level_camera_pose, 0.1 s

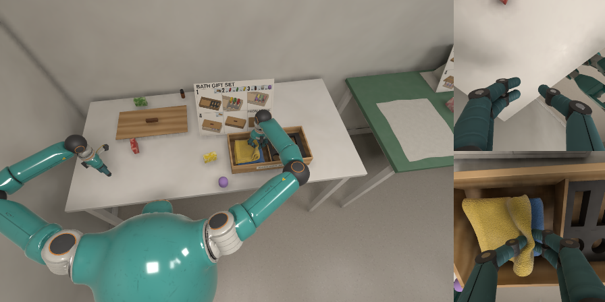R 142 1016 622, -1 100 1, 99 1 12, 4, tips 0 -12 145, 12 9 146, -12 8 146. L -579 949 449, 0 100 -1, 79 -1 -62, 28, tips 0 23 145, 12 -22 146, -12 -22 147. Base. Camera 1101, -1 86 50, 100 2 0
R535754406499600501599501512004t500500500i500500500m500500500 L355737362500600499579499438028t500500500i500500500m500500500 B500500500

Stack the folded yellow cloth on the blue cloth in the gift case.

R538757405499600501599501512000t500524487i500482491m500481491
